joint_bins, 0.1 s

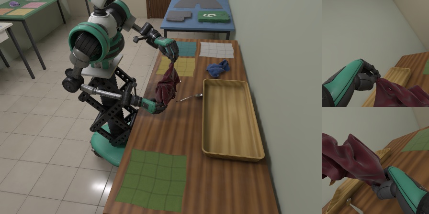R joints -35 -3 4 123 45 -7 35, 407 -202 867, 76 59 -26, 62 -79 0, 0, tips 18 49 120, 25 57 126, 5 54 123, -12 51 122, -27 53 109. L joints 57 6 -60 117 8 -78 45, 443 -172 1126, 46 -31 -83, -69 47 -55, 0, tips 15 -59 116, 25 -59 126, 4 -53 124, -12 -49 121, -27 -51 110. Torso joints 295. Base. Camera 566 -1150 1680, -14 74 -66, 99 16 -3

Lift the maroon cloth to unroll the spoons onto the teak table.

128 128 128 128 128 128 128 0 128 128 128 128 128 128 128 128 128 128 128 128 128 128 128 128 128 128 128 128 128 128 0 128 128 128 128 128 128 128 128 128 128 128 128 128 128 128 128 128 128 128
